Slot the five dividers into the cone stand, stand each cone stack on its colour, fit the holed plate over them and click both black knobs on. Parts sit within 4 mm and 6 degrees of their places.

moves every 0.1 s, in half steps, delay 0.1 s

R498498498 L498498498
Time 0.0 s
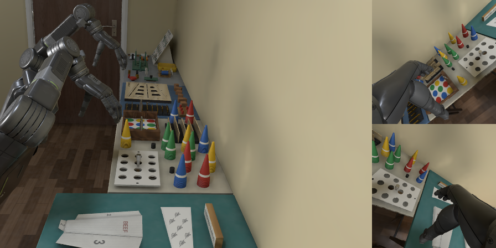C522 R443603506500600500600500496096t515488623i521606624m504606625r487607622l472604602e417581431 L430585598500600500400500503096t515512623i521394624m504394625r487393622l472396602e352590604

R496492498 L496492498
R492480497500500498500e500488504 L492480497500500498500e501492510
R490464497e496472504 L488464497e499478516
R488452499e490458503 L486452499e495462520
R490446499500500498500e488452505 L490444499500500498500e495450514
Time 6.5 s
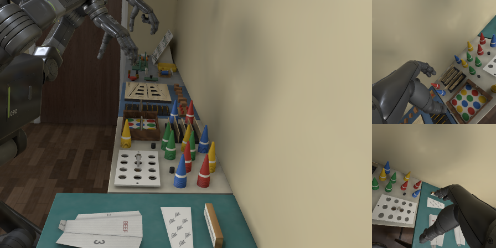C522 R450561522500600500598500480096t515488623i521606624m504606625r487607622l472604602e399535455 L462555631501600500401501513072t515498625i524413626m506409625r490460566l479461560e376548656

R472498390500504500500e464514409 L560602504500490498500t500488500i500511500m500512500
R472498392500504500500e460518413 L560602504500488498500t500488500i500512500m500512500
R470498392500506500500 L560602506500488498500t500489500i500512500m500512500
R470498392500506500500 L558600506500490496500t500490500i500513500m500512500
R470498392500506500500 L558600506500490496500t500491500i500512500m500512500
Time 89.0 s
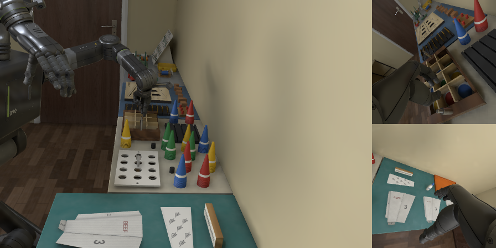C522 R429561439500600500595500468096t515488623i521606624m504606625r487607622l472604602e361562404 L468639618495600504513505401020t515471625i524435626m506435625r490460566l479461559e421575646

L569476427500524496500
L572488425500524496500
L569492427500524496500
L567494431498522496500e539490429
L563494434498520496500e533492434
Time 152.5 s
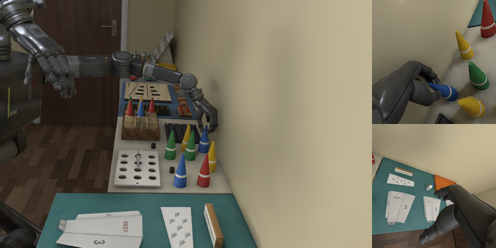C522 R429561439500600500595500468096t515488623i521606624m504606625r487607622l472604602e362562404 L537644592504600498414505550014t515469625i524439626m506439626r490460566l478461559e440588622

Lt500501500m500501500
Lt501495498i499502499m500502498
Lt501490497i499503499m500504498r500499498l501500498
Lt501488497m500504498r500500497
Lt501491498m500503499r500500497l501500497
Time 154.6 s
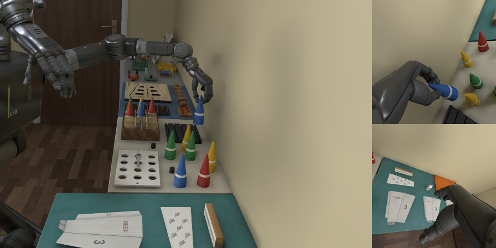C522 R429561439500600500595500468096t515488623i521606624m504606625r487607622l472604602e361562404 L523611598505600498414505550012t515467624i524440625m506440625r490458556l478459551e425571640

L393516542
L395520541i499506498e414524580
L395522541m500506498e413532572
L395522541e409540566
L393522542e407552560
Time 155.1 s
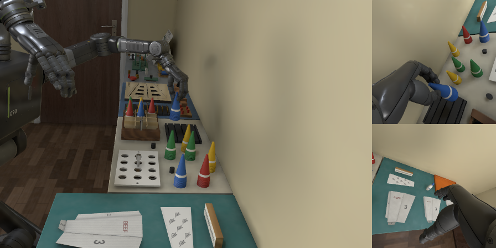C522 R429561439500600500595500468096t515488623i521606624m504606625r487607622l472604602e362562404 L500615607505600498414506550012t515467624i524440625m506440625r490458556l478459551e408575656

L395520543
L393522542
L395522543
L397520543
L397520543e407582513
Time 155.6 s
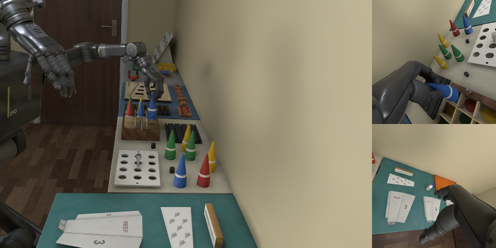C522 R429561439500600500595500468096t515488623i521606624m504606625r487607622l472604602e362562404 L471621618505600497414506550012t515467624i524440625m507440626r490458556l478459551e380594669

L399520541e410582504
L413518534e420576496
L434512527
L459508517
L481504509
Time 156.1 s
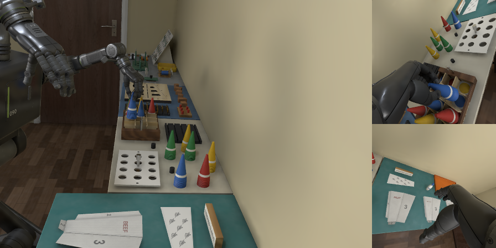C522 R429561439500600500595500468096t515488623i521606624m504606625r487607622l472604602e362562404 L451625626505600497414506550012t515467624i524440625m507440626r490458556l478459551e364609669

hold
hold
hold
hold
hold
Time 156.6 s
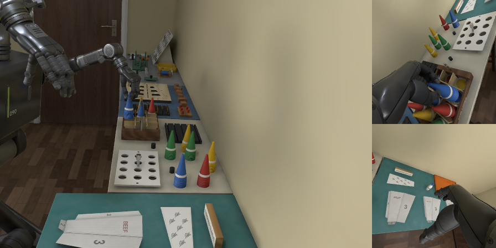C522 R429561439500600500595500468096t515488623i521606624m504606625r487607622l472604602e362562404 L449626627504600498414505550012t515467624i524440625m507440626r490458556l478459551e362611669

L502498498
hold
L502498498
L502498498
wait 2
L502500500
L504502502
L504504504
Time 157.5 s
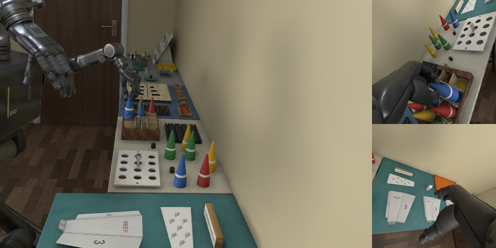C522 R429561439500600500595500468096t515488623i521606624m504606625r487607622l472604602e362562404 L449626627504600498414505550012t515467624i524440625m507440626r490458556l478459551e362610669

L502506502
L500510500t502489496i499505498m499506497r500499499
L500510498
L500510498
L500510498
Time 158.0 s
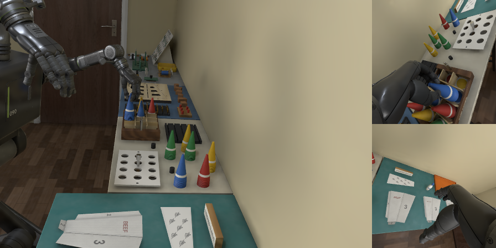C522 R429561439500600500595500468096t515488623i521606624m504606625r487607622l472604602e362562404 L450628628504600498414505550012t515467624i524440625m506440625r490457556l478459551e361611669

hold
hold
Lt501493498i499503499m500504498
hold
Lt500493498
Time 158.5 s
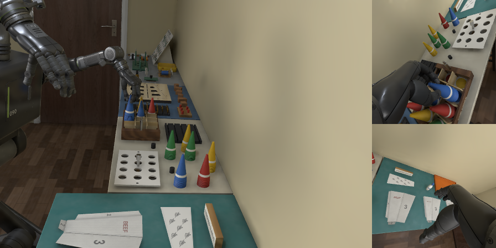C522 R429561439500600500595500468096t515488623i521606624m504606625r487607622l472604602e362562404 L450629628504600498414505550012t516467624i524440625m506440625r490457556l478459551e361611668

L502502498502500498500i499504499r500500501
L502508496505500492500
L502522496505500492500
L500536496502500494500
L498544498e482516495
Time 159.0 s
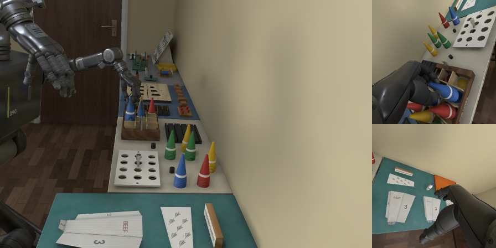C522 R429561439500600500595500468096t515488623i521606624m504606625r487607622l472604602e362562404 L450631627508600500414507551012t515467624i524440625m506440625r490457557l478459551e359612668

L496538498e484516495
L496526500
L498516500
L498510500t500496499i500502499m500502499
Lt500499500i500499500m500501500
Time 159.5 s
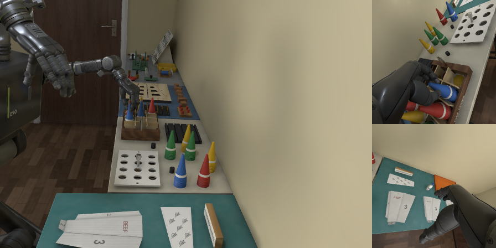C522 R429561439500600500595500468096t515488623i521606624m504606625r487607622l472604602e362562404 L449640627509600500414508551012t515467624i524440625m506440625r490457557l478459551e356614667

Lt500501500m500499500
Lt500502500i500498500m500498500
Lt500502500i500498500m500497500
Lt500503500i500497500m500497500
Lt500504500i500495500m500495500r500501502l500501501
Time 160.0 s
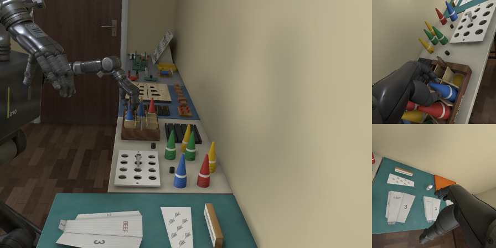C522 R429561439500600500595500468096t515488623i521606624m504606625r487607622l472604602e362562404 L449640627509600500414508551017t515470624i524437625m506437625r490457557l478459551e355615667

Lr500500504l501502505
Lr500501505
Li499499500r500501503l500501503
L502484498r500500502l500500502
L500460498r500500502l500500502
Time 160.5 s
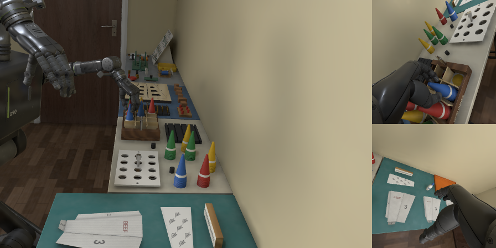C522 R429561439500600500595500468096t515488623i521606624m504606625r487607622l472604602e362562404 L449640627509600500414508551025t515473624i524433625m506433625r490458561l479461556e355615667

L507438492
L518424479r500500502l500500502e547472509
L539438457500504502500e573452511
L561466432500506502500r500501501l501500502
L576494415500508502500r500501501
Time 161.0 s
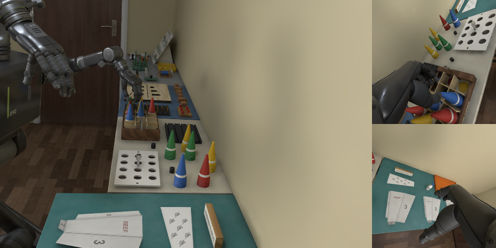C522 R428561439500600500595500468096t515488623i521606624m504606625r487607622l472604602e362562404 L454626622508600500415507552025t515473624i523433625m506433625r490458564l478461559e369605670

L581504410498508502500r500501501
L583506408498508502500r500501501
L581506408498508502500r500501501
L581506408498508500500e607420456
L581506410498508500500
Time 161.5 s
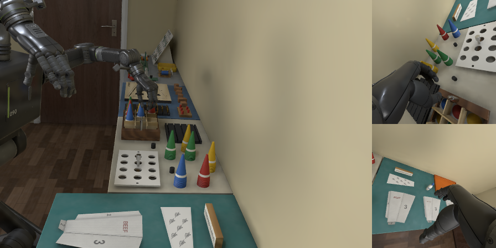C522 R429561439500600500595500468096t515488623i521606624m504606625r487607622l472604602e362562404 L472627602506600499418506557025t515473624i523433625m506433625r490460566l479461560e390587666

L583506410498506500500
L581506410498508500500
L581506412498508500500
L578506413498508500500e586472418
L563512430e569486429
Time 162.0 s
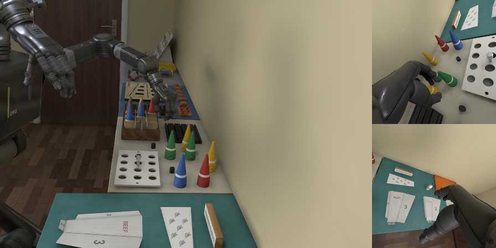C522 R429561439500600500595500468096t515488623i521606624m504606625r487607622l472604602e362562404 L494629578504600497422505563025t515473624i523433625m506433625r490460566l479461560e420573646

L539522457500502500500
L515524481
L504512496
L500502502
hold
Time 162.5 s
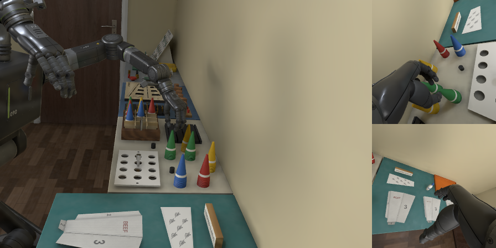C522 R429561439500600500595500468096t515488623i521606624m504606625r487607622l472604602e362562404 L502633569503600497423504564025t515473624i523433625m506433625r490460566l479461560e426573640

hold
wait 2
L498498502
L496498502
hold
hold
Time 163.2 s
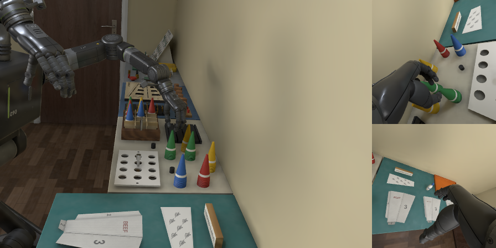C522 R429561439500600500595500468096t515488623i521606624m504606625r487607622l472604602e362562404 L501634570504600497423505564025t515473624i523433625m506433625r490460566l479461560e426573640

hold
L498518502
L498540504
L498552504
L498546502
L498528500
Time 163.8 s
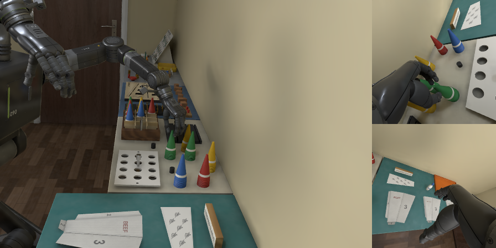C522 R429561439500600500595500468096t515488623i521606624m504606625r487607622l472604602e362562404 L501642570504600497423505564025t515473624i523433625m506433625r490460566l479461560e427577640

hold
hold
Lt500498500i500502500m500503500
Lt500496500i500504500m500505500
Li500504500
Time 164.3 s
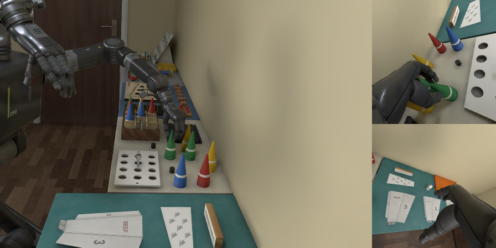C522 R429561439500600500595500468096t515488623i521606624m504606625r487607622l472604602e362562404 L501644570504600497423505564023t515472624i523434625m506435625r490460566l479461560e427577640

Lt500496500i500504500m500505500
Lt500497500i500505500m500505500
Lt500497500m500505500
Lt500501500i500505500m500501500
Lt500498499i500501499m500501499
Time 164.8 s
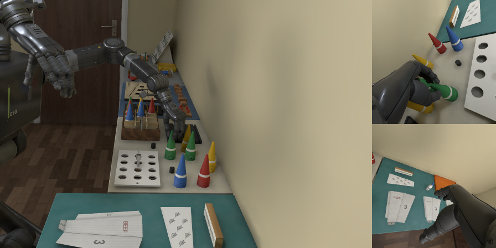C522 R429561439500600500595500468096t515488623i521606624m504606625r487607622l472604602e362562404 L501644570504600497423505564014t515469624i524440626m506441626r490460566l479461560e427577640

Lt501493498i500502499m500503498r500500499l500500499
Lt501488497i499503499m500505498r500500497l500500497
Lt501492498i499503499m500503499
Lm500504499r500500497l501500497
Lm500504498r500500497l501499497
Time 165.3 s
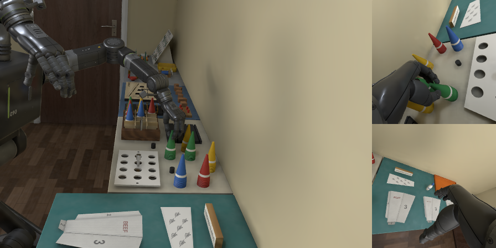C522 R429561439500600500595500468096t515488623i521606624m504606625r487607622l472604602e362562404 L501644570504600497423505564012t516468624i523440625m506441625r490460562l479461556e427577640

Lt500493498
Lr500500497l500500498
Lt500492498i500504499r500500497l500500498
L498486502l500500498
L496464504m500505498r500499498l500499498e494484506
L493440518t500491498l500499498e481480515
L485428537i499505499e468482530
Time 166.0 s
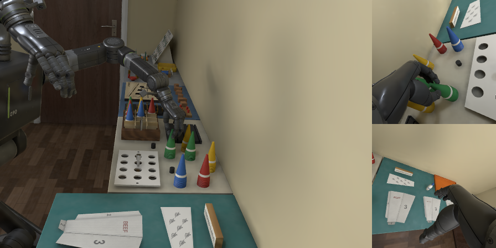C522 R429561439500600500595500468096t515488623i521606624m504606625r487607622l472604602e362562404 L501640571504600497423505564012t515468624i524440625m506441625r491460558l479460552e425575641

L475436564r499499499l500499499e453494547
L467452590e440508560
L462474608t501490497i499505498m499506498r499499499e429518565
L462480614r500498499
L460486613500502500500
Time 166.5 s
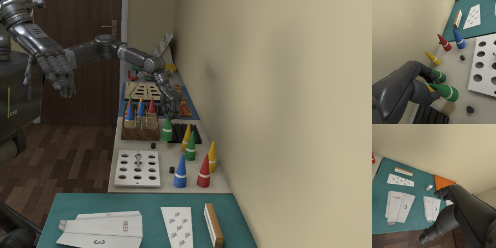C522 R429561439500600500595500468096t515488623i521606624m504606625r487607622l472604602e362562404 L494628590504600497423505564011t515467624i524440625m506442625r490458556l478458551e410577655

L460486613m500505498
L460484613
L460484613
L460484613
L460484613
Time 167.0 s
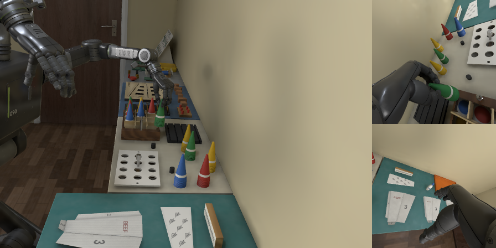C522 R429561439500600500595500468096t515488623i521606624m504606625r487607622l472604602e362562404 L486625615504600497424506565011t515467624i524440625m506442625r490457556l478458551e396585664

L462486610
L464488606
L470498586
L480512553
L492518522
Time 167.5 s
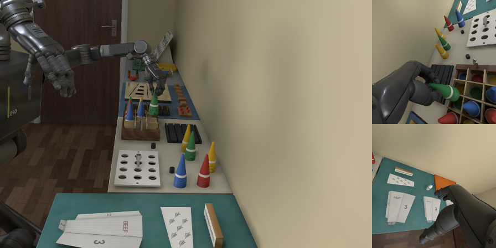C522 R429561439500600500595500468096t515488623i521606624m504606625r487607622l472604602e362562404 L476623642504600496424506565011t515467624i524440625m506442625r490457556l478458551e383592669

L498512506
hold
hold
hold
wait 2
L500498494
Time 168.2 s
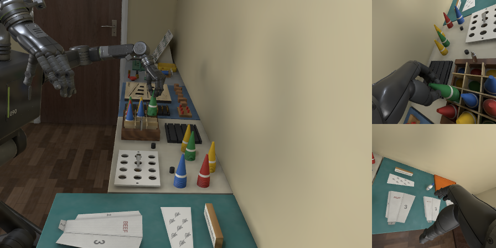C522 R429561439500600500595500468096t515488623i521606624m504606625r487607622l472604602e362562404 L475626645504600497424505565011t515467624i524440625m506442625r490457556l478458551e382593669

hold
hold
hold
L502498502
L506500504
hold
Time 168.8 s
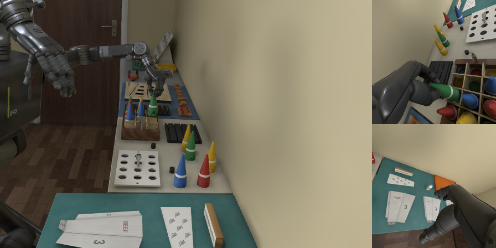C522 R429561439500600500595500468096t515488623i521606624m504606625r487607622l472604602e362562404 L476626645504600497424505565011t515467624i524440625m506442625r490457556l478458551e382593669

L502502500
L500502500
L498504500
L498506500
L498508498
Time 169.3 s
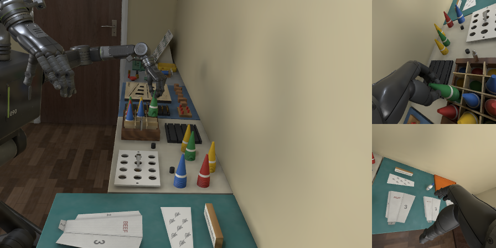C522 R429561439500600500595500468096t515488623i521606624m504606625r487607622l472604602e362562404 L476627645504600497424505565011t515467624i524440625m506442625r490457556l478458551e382593669

L500510498
L500510498
hold
hold
hold
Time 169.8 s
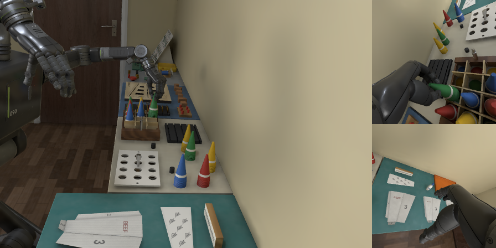C522 R429561439500600500595500468096t515488623i521606624m504606625r487607622l472604602e362562404 L476629645504600497424505565011t515467624i524440625m506442625r490457556l478458551e382593669

L488504495502500494500
L479512490505500490500
L480528493505500492500e472524502
L492540495e486516499
L502542498e498508500
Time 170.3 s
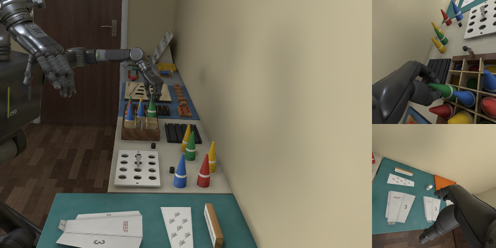C522 R429561439500600500595500468096t515488623i521606624m504606625r487607622l472604602e362562404 L473633644509600499424507565011t515467624i524440625m506442625r490457556l478458551e377596670

L506532500
L504522500
L502512500t500492498i499504499m500504499
L500504498t500497499i500501499m500501499
Lt500501500i500499500m500499500
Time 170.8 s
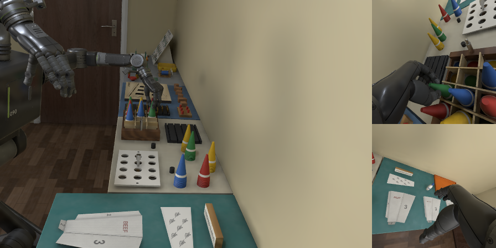C522 R429561439500600500595500468096t515488623i521606624m504606625r487607622l472604602e362562404 L474640644508600499424507565012t515467624i524440625m506442626r490457556l478458551e377597670

Lt500501500i500499500
Lt500502500i500498500m500498500
Lt500503500i500498500m500497500
Lt500506500i500495500m500492500r500501501l500501501
Lt500504500i500495500r500500503l500500503
Lr500501504l500501503
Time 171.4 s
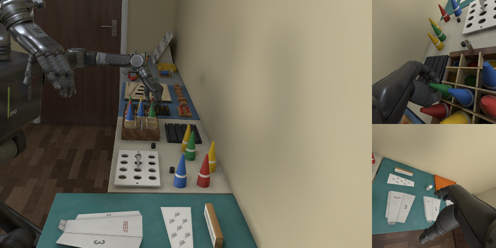C522 R429561439500600500595500468096t515488623i521606624m504606625r487607622l472604602e362562404 L474640644508600499424507565024t515474624i524434625m506434625r490458557l478459552e377597670

Lr500503504l501502506
L500494498r500502506
L500474498i499500500l500500503
L500450496l500500502
L507428486r500500502
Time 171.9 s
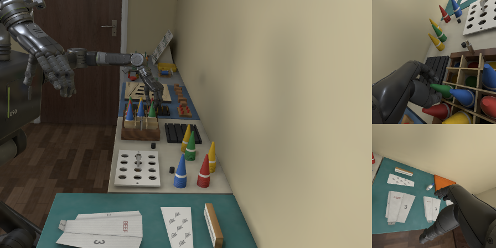C522 R429561439500600500595500468096t515488623i521606624m504606625r487607622l472604602e362562404 L475636644509600499424507565026t515474624i524433625m506432626r490460564l478460558e378596670

L518424469
L538448441500500502500
L554480416
L563500400
L565504398498500502500e575452467
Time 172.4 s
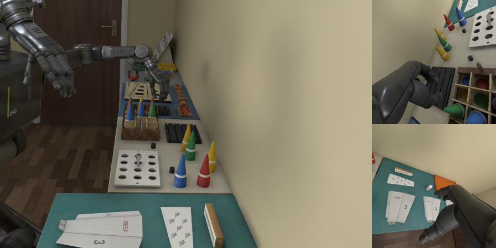C522 R429561439500600500595500468096t515488623i521606624m504606625r487607622l472604602e362562404 L485626629507600499424506565026t515474624i523433625m506432626r490460566l478461559e390588667

L563504400
L563502402
L561504400500500502500
L563502398
L563502398498500500500e581472436
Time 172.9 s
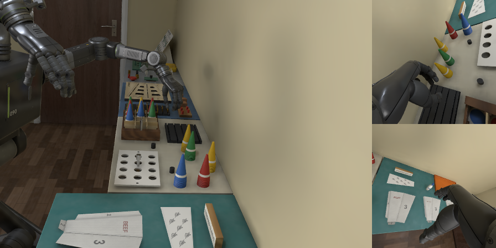C522 R429561439500600500595500468096t515488623i521606624m504606625r487607622l472604602e362562404 L501627605505600498424505565026t515474624i523433625m506432626r490460566l478461559e411578655

L563504400498500500500e575474431
L563504402e576480423
L563502402498500500500e574488417
L559504404
L554506412498498500500
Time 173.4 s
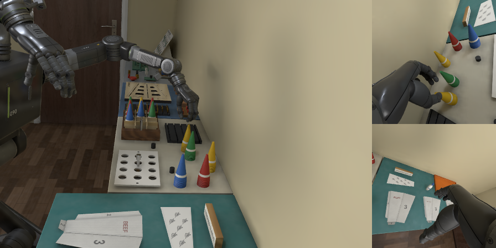C522 R429561439500600500595500468096t515488623i521606624m504606625r487607622l472604602e362562404 L515629583504600497424505565026t515474624i523433625m506432626r490460566l478461559e426574640

L537516438
L520524469500500500500
L507518492
hold
hold
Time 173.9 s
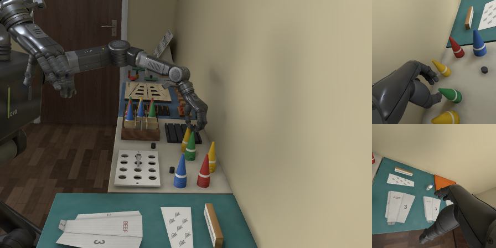C522 R429561439500600500595500468096t515488623i521606624m504606625r487607622l472604602e362562404 L523633572504600497424505565026t515474624i523433625m506432626r490460566l478461559e436577627

hold
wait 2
L498498502
L496498504
hold
hold
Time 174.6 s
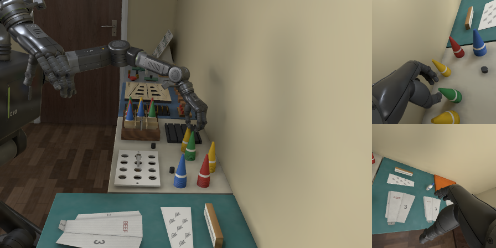C522 R429561439500600500595500468096t515488623i521606624m504606625r487607622l472604602e362562404 L522633572504600497424505565026t515474624i523433625m506432626r490460566l478461559e435577628

hold
L498520500
L498540500
L498554502
L500548502e504518496
L498530502
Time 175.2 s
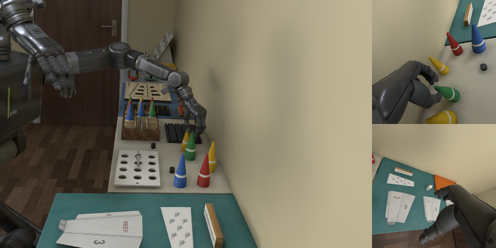C522 R429561439500600500595500468096t515488623i521606624m504606625r487607622l472604602e362562404 L522641572504600497424505565026t515474624i523433625m506432626r490460566l478461559e436581628

hold
hold
Lt500498500i500502500m500503500
Lt500495500i500504500m500505500
Lm500505500
